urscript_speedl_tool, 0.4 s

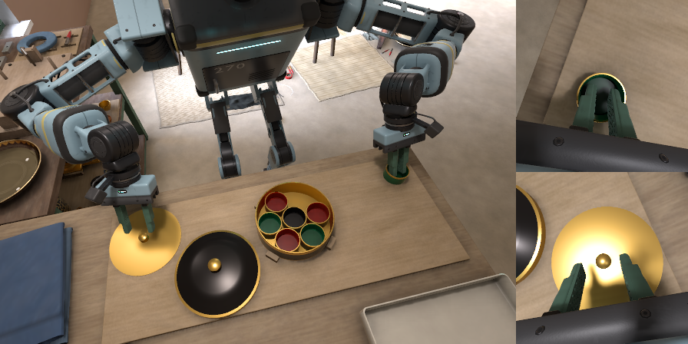R -306 608 279, 1 87 -49, -100 0 -2, 44. L 325 628 432, 15 90 -42, -94 0 -34, 16. Camera 671, -4 82 57, 100 5 0

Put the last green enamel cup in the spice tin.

speedl(in_tool([0.000, 0.000, 0.000, 0.00, 0.00, 0.00]), a=5) # right
rq_move(152) # right
speedl(in_tool([-0.005, 0.000, 0.006, 0.00, 0.00, 0.00]), a=5) # left
rq_move(187) # left
